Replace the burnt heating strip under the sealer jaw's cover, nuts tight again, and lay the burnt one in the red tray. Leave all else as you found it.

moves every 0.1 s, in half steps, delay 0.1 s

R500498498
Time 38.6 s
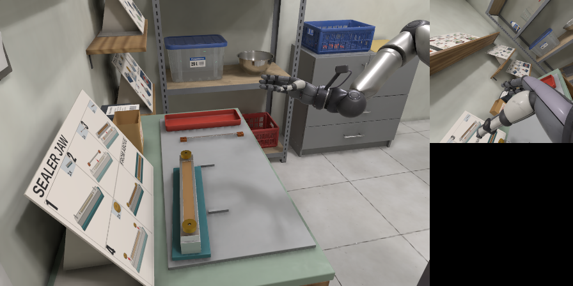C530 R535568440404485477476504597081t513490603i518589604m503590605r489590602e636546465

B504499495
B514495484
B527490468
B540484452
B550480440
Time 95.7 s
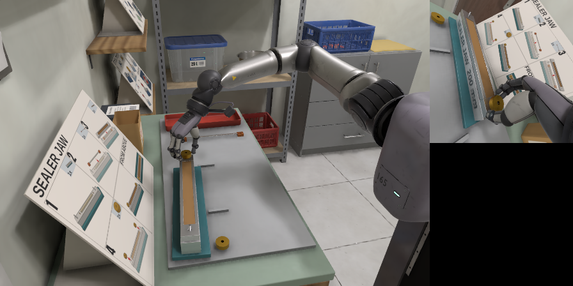C530 R478613430500600500422500437030t512518605i520560605m506561605r492533555e564559471

R500498500500488498500t500505500i500495500m500495500
R500498500500478500500t500501500i499499500m500499500
R500500498502460500500t501509498i499495499m499495498r500500499
R502500500502428500500t501517495i499493498m499492497r500500498
R502500500500398500500t501521493i499490497m499490496
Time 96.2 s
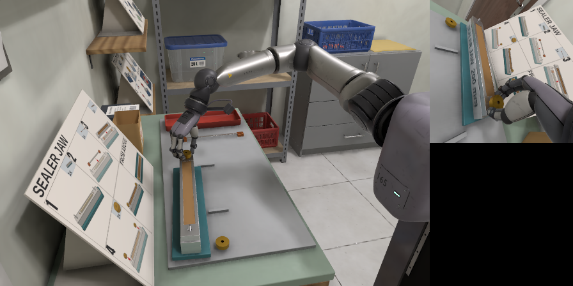C530 R479614430500600501437501422022t514522604i520557605m505558605r492533554e561558470

R500498500500372500500t500519494r500500497
R500498498498356500500i498489497m500488496
R500498498498346500500r500500498
R500498498498342500500r500500498
R500498498498342500500t499518494i499489497m500489496r500500498
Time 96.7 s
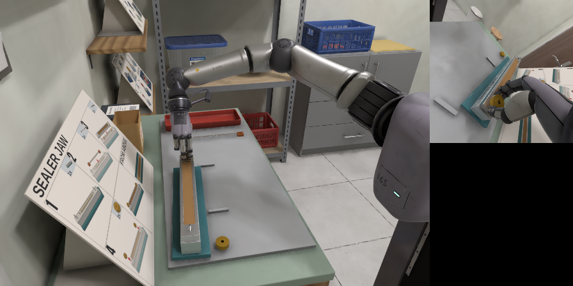C530 R479614430499600501530501405021t514523604i519556605m505557605r492534551e541556455

R500498498500342500500
R500498498500342498500t499517494i499491497m500490496r500501498
R501498496502342498500t499516495i499492498m500491497
R501496496502344498500t499516495
R501496496502344500500t499517495r500501499e488458458
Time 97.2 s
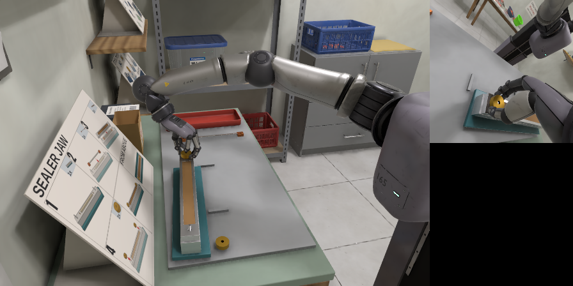C530 R478614430499600499599501485021t514522604i520555605m505556605r492534548e527557437

R501496496502342500500e506434473
R500496498502342500500
R502496498504342501500t498516495m500492497r500501499
R502496498502342500500t498515496i499493498
R502496498502342500500
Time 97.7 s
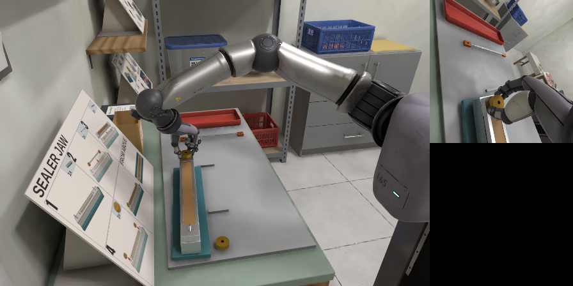C530 R478613430500600499557501582021t513522604i520555605m505557605r492536547e531545436

R503496496502342500500t498514496
R503496496502342502500m500493498
R503496496500342502500
R505498497500342502500
R505498497500342502500e601542614
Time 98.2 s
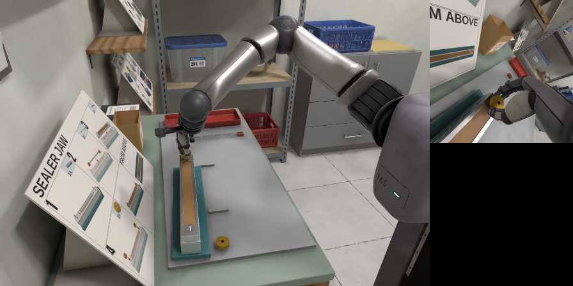C530 R478613430501600499451501587022t512521604i520555605m505556605r492536547e545540452

R505498497500344502500i499495499
R504498499500348502500
R504496499501376504500e579580572
R502496498501422504500t498513497m500494498
hold
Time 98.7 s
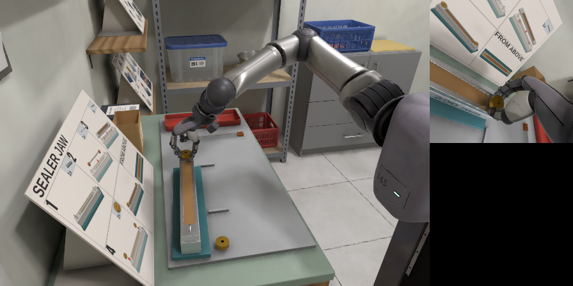C530 R478613429501600500401501511022t513522604i520556605m505557605r492536547e562553469

Rt498512497
Rt498511497i499495499
Rt498510497i499496499m500494498
Rt498507498i500497499m500496499
R500498500500504502500t499503500i500499500m500499500
R500498500500512502500t500499500i500501500m500501500
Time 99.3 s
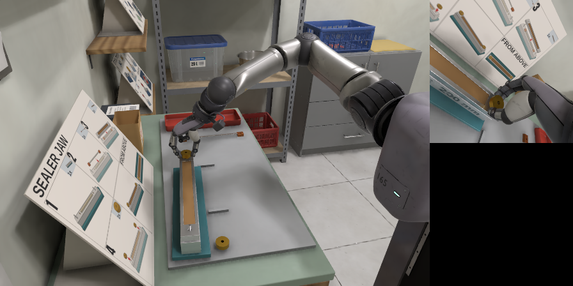C530 R478613429501600501400501506023t512521604i520556605m505557606r492536547e563554470

R500498500500530502500t500498500i500502500m500502500
R500498500500554500500t500497500i500503500m500503500
R500498498498590500500t500496500i500504500m500504500
R500498498500622500500t500495500i500507500m500505500r500499504
R498498498500644500500i500505500r500498505
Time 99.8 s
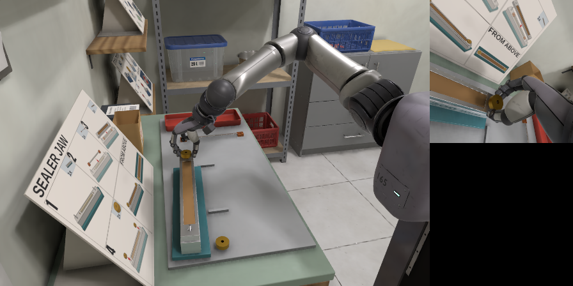C530 R478613430501600499413501549032t512517605i520561606m505562606r492536547e556546463

R498498498502652500500t500498500r500498506
R498498498502656502500r500499505
R500498498502656500500
R502498498502654500500r500500502
R503498496502654500500
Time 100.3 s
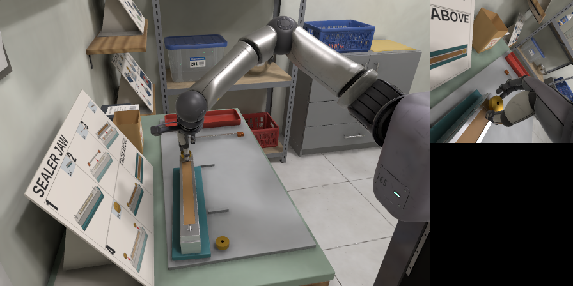C530 R478613430501600499504501600037t512514605i520564606m505564606r492534555e537540443

R503498496502654500500r500500501
R503498496500654500500
R502498498500654500500
R504498499500654500500
R504498499500654500500
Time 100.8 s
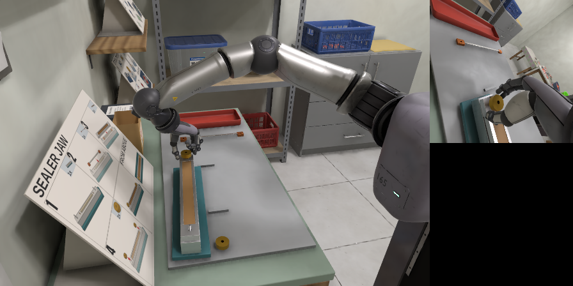C530 R478613430500600499591500541037t512514605i520564606m505564606r492534555e527550433

R504498501500654500500
R504498501500654500500
R504498501500654500500
R504498499500654500500e555502597
R504498499500654500500e576504616
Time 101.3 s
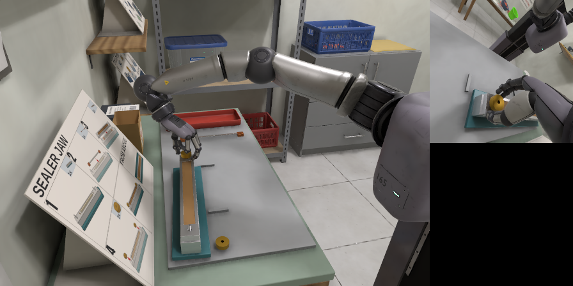C530 R478614430499600501578501438037t512514605i520564606m505564606r492534555e530555442

R503496496498654500500
R503494496498656500500
R503494494498656502500
R503496494500654502500
R501496492499644504500e605518570
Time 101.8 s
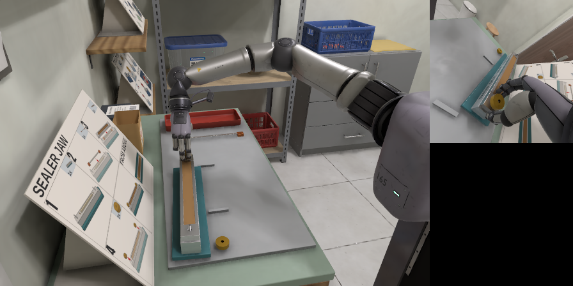C530 R479613431501600502479502402037t512514605i520564606m505564606r492534555e552555464

R501496492497632504500e586522551
R499496490495606503500e560522533
R499496490495566503500
hold
hold
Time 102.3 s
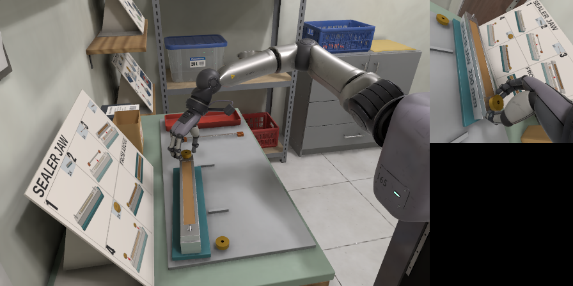C530 R478613430500600500422500437037t512514605i520564606m505564606r492534555e564559471

R500498498500502500500
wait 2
R500500500500498500500t500504500i500496500m500496500
R502500500500496500500t500505500i500494500m500494500
R502500500500492500500t500505500
R502500498500488500500t500505500i500495500m500495500
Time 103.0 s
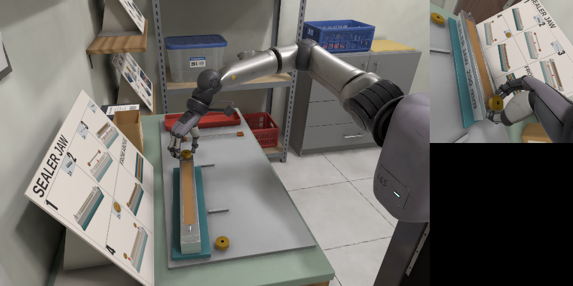C530 R478613430500600500422500437032t512517605i520561606m505561606r492534555e564559471

R500498498500478498500t500501500i500499500m500499500
R500498498502462498500t501506498i499496499m500496498r500500499
R502500500502430498500t501514496i499493498m500492497r500500497
R502498500500398500500t501521494i499489497m500489496
R502498500498370500500
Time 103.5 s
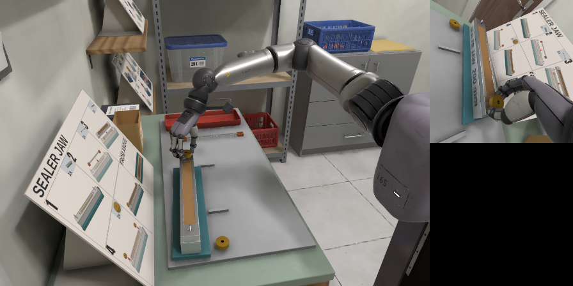C530 R479613430501600501442502418023t514522604i520557605m505557605r492534554e558557468

R500498498498354502500i498489497m499488496r500500498
R500498498498346502500r500500498
R500498498498344502500t500516495r500500498
R500498498498342500500i499490497m500489496r500500498
R500498498500342498500t499515495m501490496r500500498
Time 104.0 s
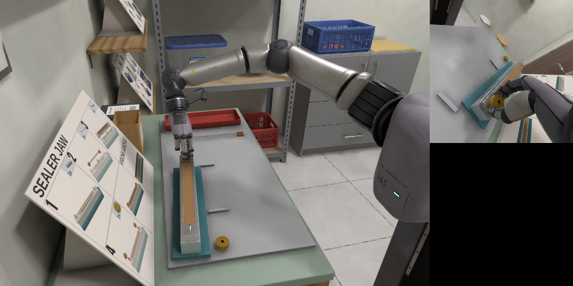C530 R478613430499600501541501409021t514523604i519556605m504557605r492534551e537556451

R500498498500342498500t499514496i499491498m501491497r500500498
R500498498502344498500i499492498r500501498
R500496498502344500500
R500496498502342500500i499493498e492452456
R500496498502342500500t499514496m499492497r500501499
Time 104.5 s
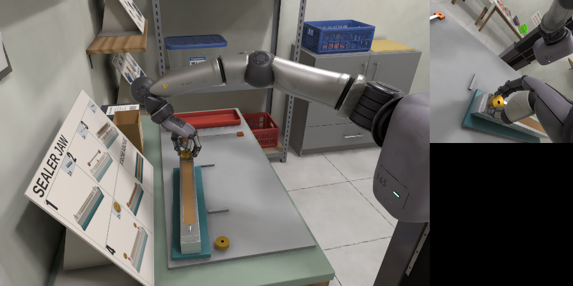C530 R478613430499600499599501485022t513522604i520555605m506557605r492535548e527557436

R500496498504342501500t499513496i499494498m499493497e521426493
R500498498504342501500r500501499
R500496498502342500500
R502496498502342500500t499517495i499491498m500490497
R502496498502342500500t499519494m500490496
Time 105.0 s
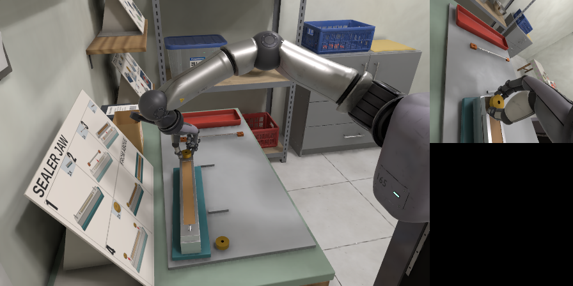C530 R478613430500600499548501588022t513522604i520556605m505557605r492536547e533543438

R502496498500342502500t500519494
R502496498500342502500
R502496498500342502500t500518495i498493498m500491497
R505496497500342502500t500516495i499494498m500492497e601548615
R505496497500344502500t500515496i499495498m500493498
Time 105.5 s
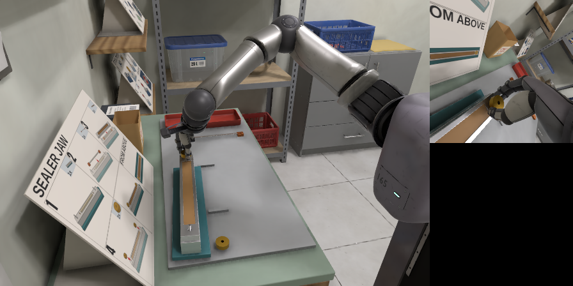C530 R478613430501600499442501581021t513521604i520554605m505556605r492536547e549541456

R505498497500348502500t499512497i499496499m500494498
R502496498499378504500t499511497m500495498
R502496498501422504500t498512497m500494498
Rt498513496i499493498
Rt499515496i499492498m500491497
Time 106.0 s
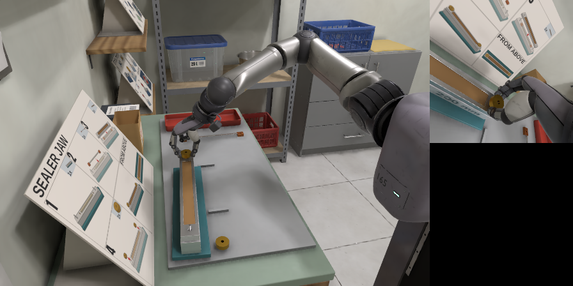C530 R478613430501600500400501509022t513522604i520556605m505557605r492536547e563554469

Rt499516496
Rt499517495
R500498498498502502500t499513496i499494498m499493497
R500498498498504502500t500504499i500498499m500498499
R500498500500512500500t500499500i500501500m500501500
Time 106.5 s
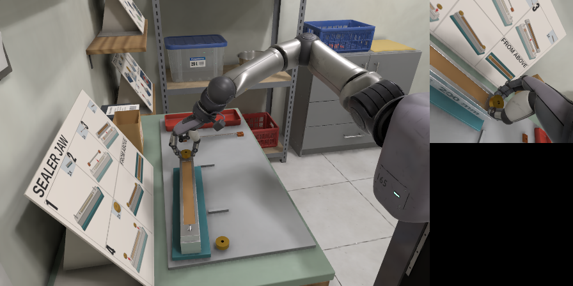C530 R478613430500600500400500506022t513522604i520555605m505557605r492536547e563554470

R500498500500530500500t500498500i500503500m500502500
R500498498500554500500t500497500i500504500m500503500
R500498498500590500500t500496500i500504500m500504500e448448456
R500498498500622500500t500495500i500506500m500505500r500499504
R498498498500644500500r500498505
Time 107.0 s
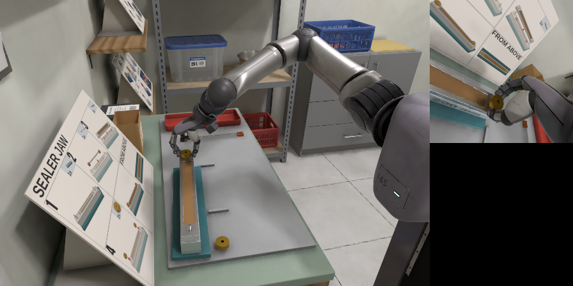C530 R478613430501600500409501540031t513518604i521560605m506561605r492536547e556546464

R498498498502652500500t500498500r500498506
R498498498502654500500r500499505
R500498498502654500500
R502498498502656500500r500500502
R502498498502654500500
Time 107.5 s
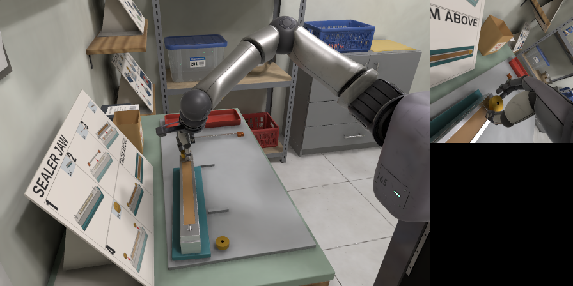C530 R478613430501600499493501600037t512515604i520564605m506564605r492534554e537541443

R502498498502654500500r500500501
R503498496500654500500
R502498498500654500500
R502498498500654500500
R504498499500654500500
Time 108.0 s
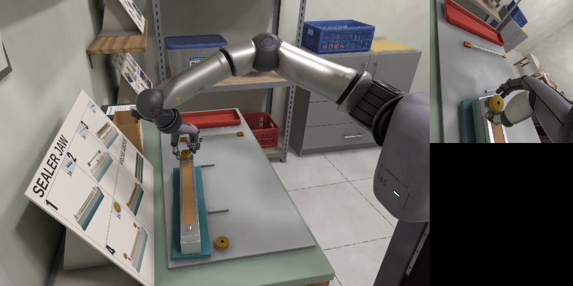C530 R478613430500600499586500551037t512515604i520564605m506564605r492534555e527550433

R504498499500654500500
R504498499500654500500
R504498501500654500500
R504498499500654500500e553502595
R504496499500654500500e575502614
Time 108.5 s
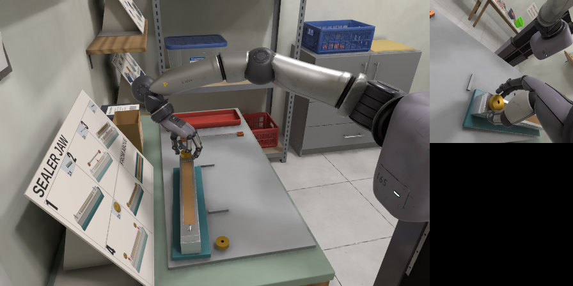C530 R478613430499600500585501447037t512515604i520564605m506564605r492534555e530556442

R503496496500656500500
R503494496498656500500
R503496496498656502500
R503496494498654502500e620518592
R501496492497644504500
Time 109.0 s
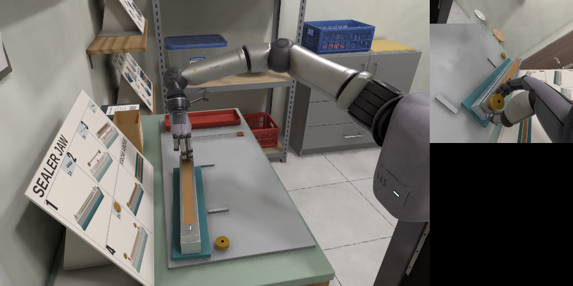C530 R478613431501600502490502401037t512515604i520564605m506564605r492534555e552556464

R501496492497632504500
R499494490497606504500
R499496492495566503500
hold
hold
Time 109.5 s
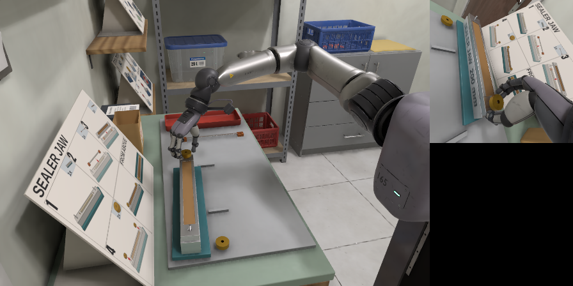C530 R478613430500600500423500436037t512515604i520564605m506564605r492534555e564559471

R500500498500502500500
hold
hold
R502498498502498498500t500503500i499497500m500496500
R502498498502496498500t500505500i499495500m500495500
